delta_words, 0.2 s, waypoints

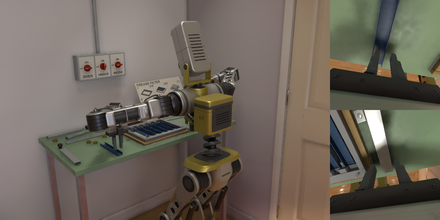R 142 592 1844, 0 100 0, 80 0 60, 43. L -266 617 1513, 0 100 0, 79 0 62, 25. Base. Camera 652, -1 27 96, 100 3 0

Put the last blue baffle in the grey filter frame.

R right 0 L down 14 tipaway 0 B500500500
